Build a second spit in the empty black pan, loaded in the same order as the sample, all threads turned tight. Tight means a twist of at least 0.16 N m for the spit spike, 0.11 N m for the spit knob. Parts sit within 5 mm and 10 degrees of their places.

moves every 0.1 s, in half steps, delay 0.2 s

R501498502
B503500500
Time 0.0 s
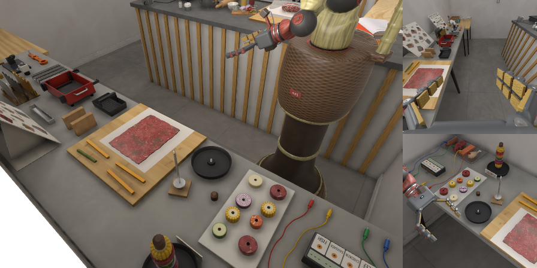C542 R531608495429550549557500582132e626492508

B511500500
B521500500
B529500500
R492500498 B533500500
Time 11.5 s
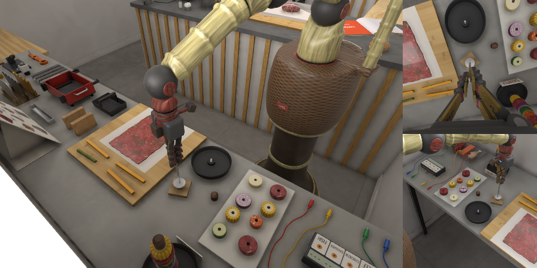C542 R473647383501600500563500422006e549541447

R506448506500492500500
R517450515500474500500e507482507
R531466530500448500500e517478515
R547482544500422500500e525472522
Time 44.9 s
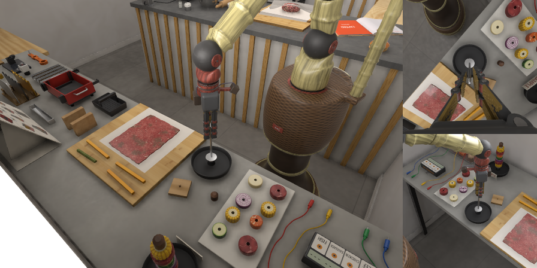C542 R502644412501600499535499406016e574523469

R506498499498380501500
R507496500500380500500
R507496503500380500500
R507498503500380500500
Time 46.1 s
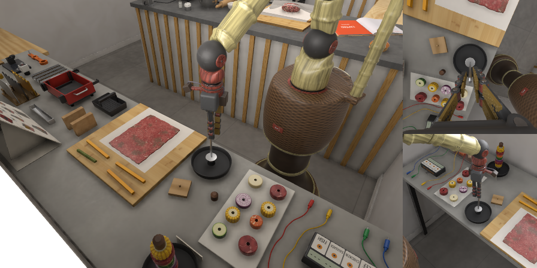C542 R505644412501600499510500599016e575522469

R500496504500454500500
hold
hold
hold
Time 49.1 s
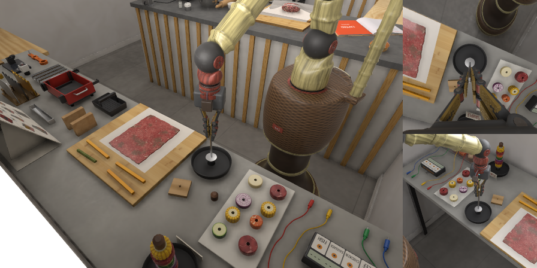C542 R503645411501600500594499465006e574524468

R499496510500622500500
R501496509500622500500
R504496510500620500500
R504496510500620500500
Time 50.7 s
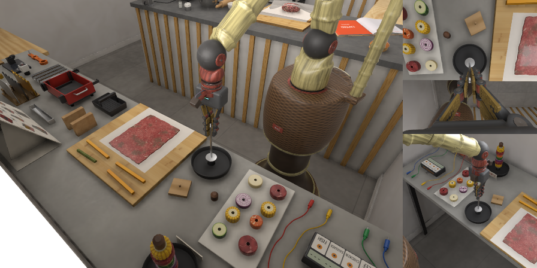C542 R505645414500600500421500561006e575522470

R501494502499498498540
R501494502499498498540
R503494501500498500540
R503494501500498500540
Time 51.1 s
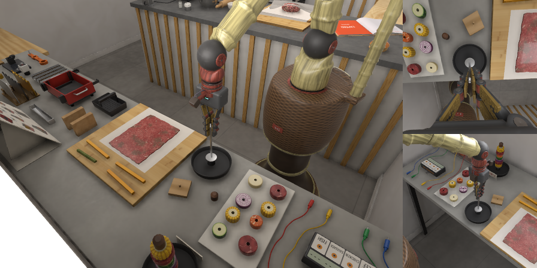C542 R505645414501600500422501563006e575522470

R502498503500500500540
R499500503500500500540
R499498503
hold
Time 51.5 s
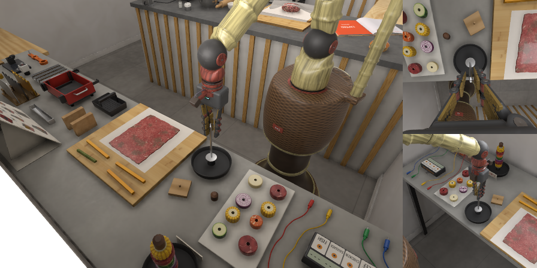C542 R505645414501600500422500563029e575522470

hold
hold
hold
hold
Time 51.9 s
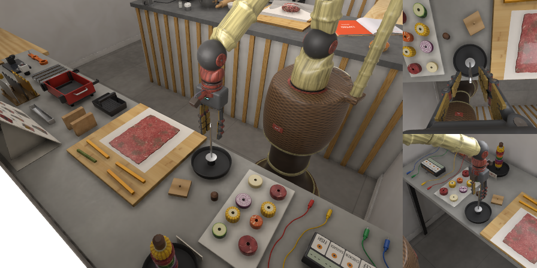C542 R505645413501600500422500562048e575522470

R499498503500498500500
R499496503500488500500
R501496502500472500500
R500496500500446500500
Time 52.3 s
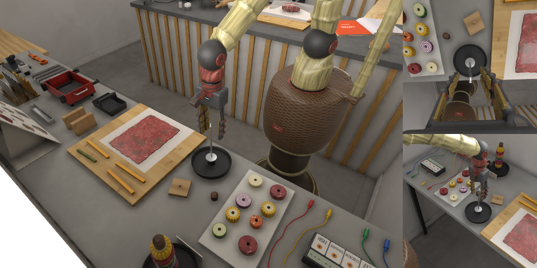C542 R505645413501600500421500561057e575522470

R498498501500420500500
R497496499500402500500
R497496499500394500500
R499496498501390502500
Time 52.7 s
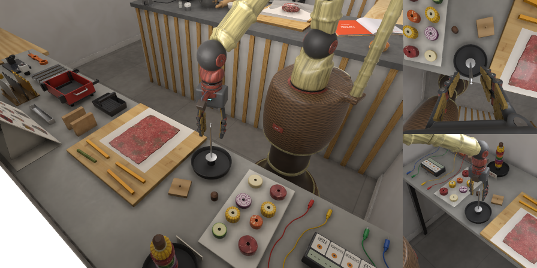C542 R505645413501600500404501528057e575522469

R500498500501390502500
R501498502501390502500
R499496503502390503500
R499496503503390505500
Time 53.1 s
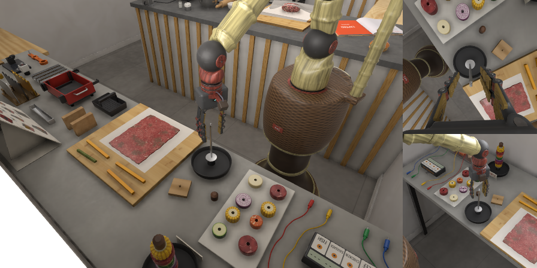C542 R504645412500600500419500441057e575522469

R501496502501392506500
R502500503498396508500
R500500504497400511500
R501502506495404515500
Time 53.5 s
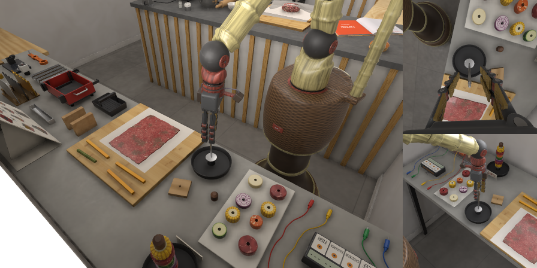C542 R504645412496600500478499403057e576521469

R500502504492408514500
R500504504491412515500
R500506504488414515500
R500510504487420513500
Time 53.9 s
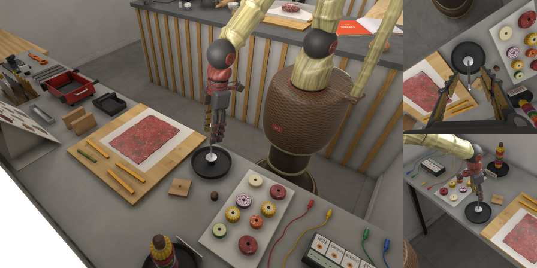C542 R504646412489599489555496417057e580519475

R499512506486424511500
R499514506482428509500
R500518507479432508500
R499524506478440507500
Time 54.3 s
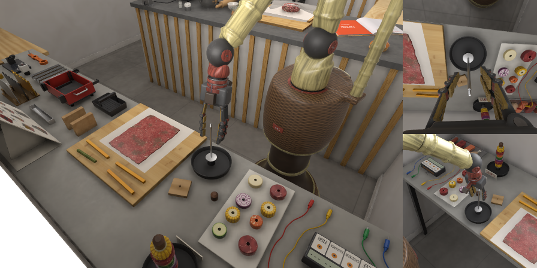C542 R504648412491596474589497455057e580519478

R499530506480446506500
R500544504482460504500
R500560504483478503500
R502570503488492500500
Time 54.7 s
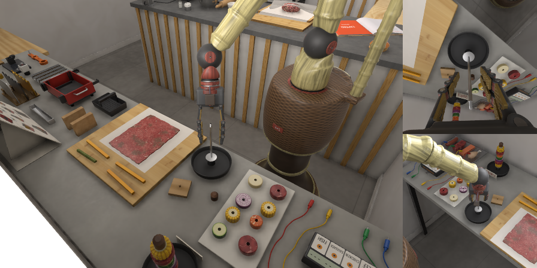C542 R504655413503590456600498504057e572527481

R502568503494498501500
R504558502
R504544502
R503530501500500500500
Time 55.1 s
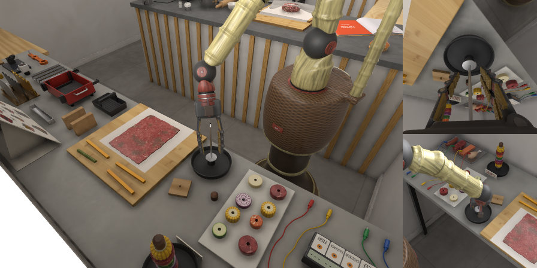C542 R503670413506587450599499510057e566536479

R501518502
R501508502
hold
hold
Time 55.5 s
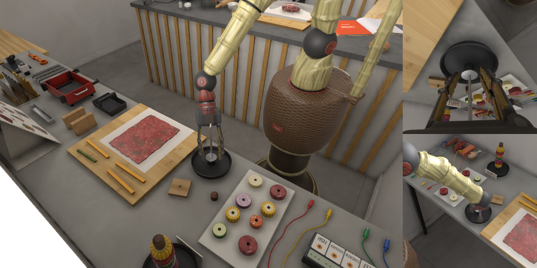C542 R504677413506587450599499510057e564539478

hold
R501498502
Re525534510
hold
hold
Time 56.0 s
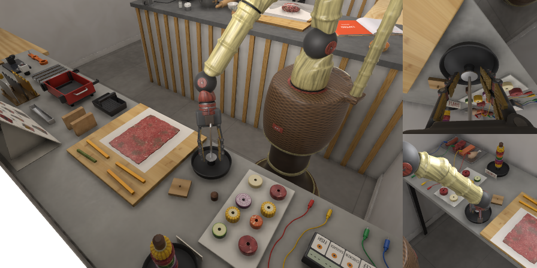C542 R504677413506587450599499510057e564539478

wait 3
R502498499
Re525534510
hold
hold
R501496502500500500460
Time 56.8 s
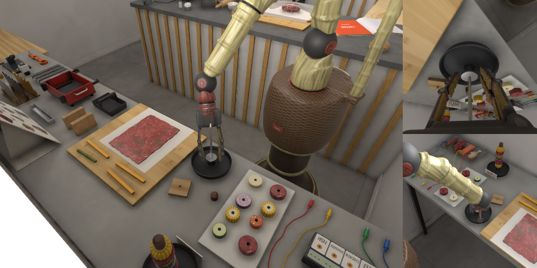C542 R504677413506587450599499510057e563540478

R501496502500500500460
R501496502500500500460
hold
R503496501498500501460
R504498502498500501460
R504498502500500500490
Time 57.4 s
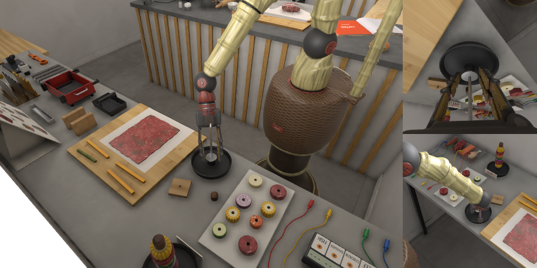C542 R504677413506587450599499510046e563540478

R504498502500500500490
R504498502500500500490
hold
R504496502500506500500
